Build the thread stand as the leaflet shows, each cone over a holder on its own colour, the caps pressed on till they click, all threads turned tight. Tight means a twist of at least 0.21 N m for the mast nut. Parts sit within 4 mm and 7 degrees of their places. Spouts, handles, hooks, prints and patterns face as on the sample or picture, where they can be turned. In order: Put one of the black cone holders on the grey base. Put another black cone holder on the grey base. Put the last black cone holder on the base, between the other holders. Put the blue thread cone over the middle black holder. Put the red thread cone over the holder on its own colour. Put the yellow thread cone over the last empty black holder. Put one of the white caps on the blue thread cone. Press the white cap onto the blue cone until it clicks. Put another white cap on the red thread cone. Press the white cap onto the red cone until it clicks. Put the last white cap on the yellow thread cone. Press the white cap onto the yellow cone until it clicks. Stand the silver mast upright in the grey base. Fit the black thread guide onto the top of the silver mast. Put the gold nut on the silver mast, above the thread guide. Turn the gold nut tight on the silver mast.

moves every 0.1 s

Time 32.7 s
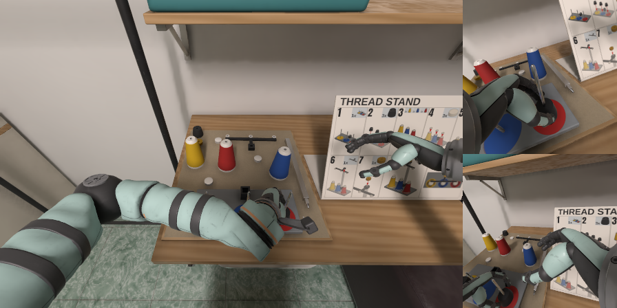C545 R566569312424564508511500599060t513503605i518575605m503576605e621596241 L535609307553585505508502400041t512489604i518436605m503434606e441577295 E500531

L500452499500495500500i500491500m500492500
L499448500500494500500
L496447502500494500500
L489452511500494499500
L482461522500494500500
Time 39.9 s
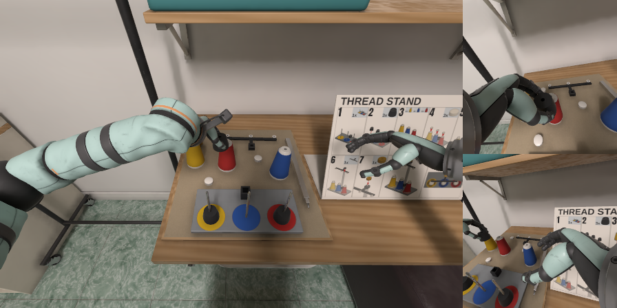C545 R566569312424564508511500599060t513503605i518575605m503576605e621596240 L496581339551584519534501406035t513484604i518438605m503436605e411563291 E500531

L523488452499507499500
L523489453499507500500
L522491454499507500500
L521495456499506500500
L519499460499506500500
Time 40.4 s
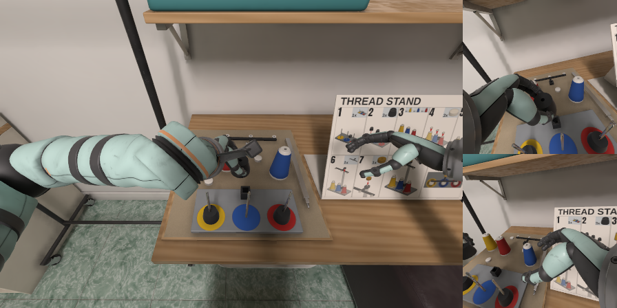C545 R566569312424564508511500599060t513503605i518575605m503576605e621596241 L507576314553584513523501403035t513484604i518438605m503436605e418557295 E500531

L512508473499505500500
L505514486500503500500
L501510494500502500500
hold
hold
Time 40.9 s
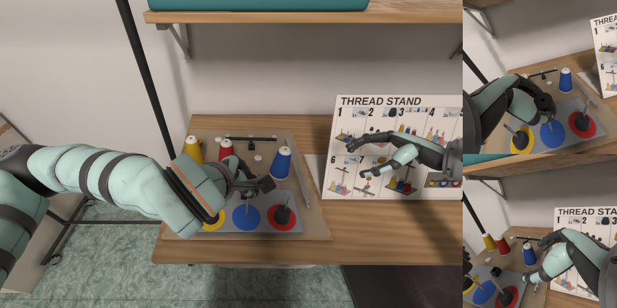C545 R566569312424564508511500599060t513503605i518575605m503576605e621595241 L511581306553584510517501401035t513484604i518438605m503436605e421559296 E500531

hold
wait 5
L499499500
hold
hold
hold
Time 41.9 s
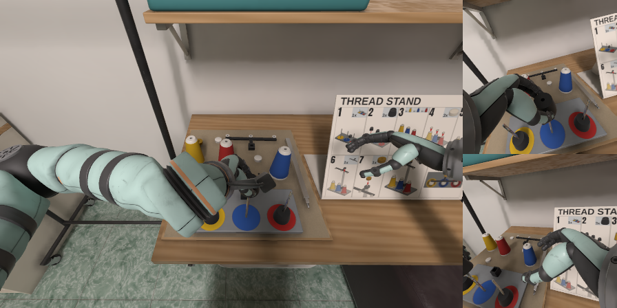C545 R566569312424564508511500599060t513503605i518575605m503576605e621596241 L511581307553584510517500401035t513484604i518438605m503436605e421560296 E500531

L500502499
L500506499500500501500t499490498i500507499
L500507499
L500507499
L499512499
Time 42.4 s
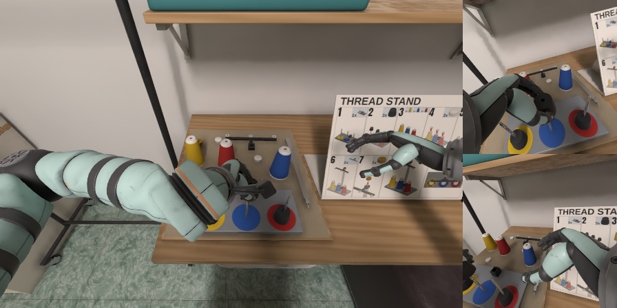C545 R566569312424564508511500599060t513503605i518575605m503576605e621596241 L512585307552585509517500401035t512484604i518438605m503436605e422562296 E500531

L499519499
L499526499t501489498i500506499
L499531499501500500500
L499533499
L499533499
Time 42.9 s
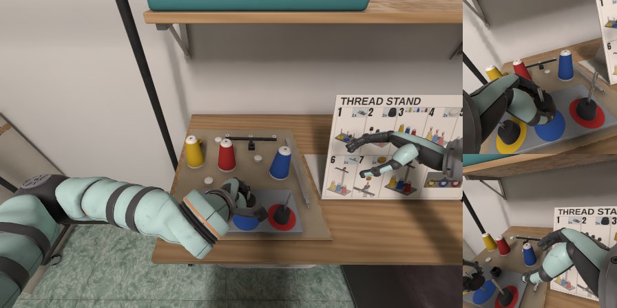C545 R566569312424564508511500599060t513503605i518575605m503576605e621596241 L512602307552585510517501401035t512485604i518438605m503436605e420574293 E500531

L499531499
L499527499
L499519499t502489498
L499512499e498512493
L499505499e499508495
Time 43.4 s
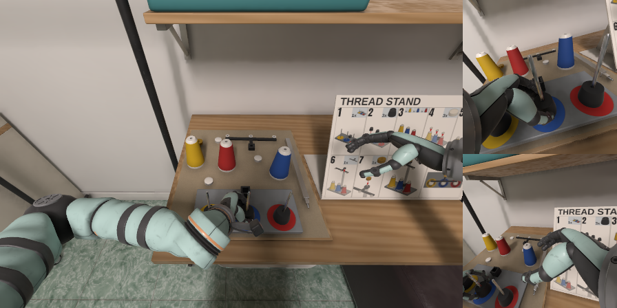C545 R566569312424564508511500599060t513503605i518575605m503576605e621596241 L511614307552585510517501401035t513484604i518438605m503436605e419584288 E500531

hold
hold
Lt501494500i500503500m500502500
L499498499500499500500t499500500i500501500m500501500
Lt500501500i500499500m500499500
L499497499500500500500t500501500i500498500m500498500
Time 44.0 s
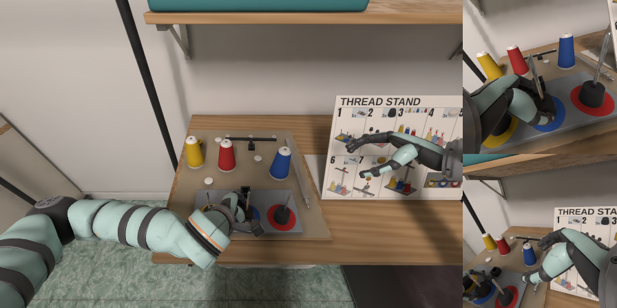C545 R566569312424564508511500599060t513503605i518575605m503576605e621596241 L511614307552585510518501402038t512486604i518437606m503435605e419585288 E500531

L499488499t500502500i500497500m500497500
L499475499500500499500t500503500i500497500m500497500
L499463499500500498500t500508500i500491500m500492500
L500454500501500497500t500510500i500488500m500490500e502475511
L505452505501500497500i499491500e506471513
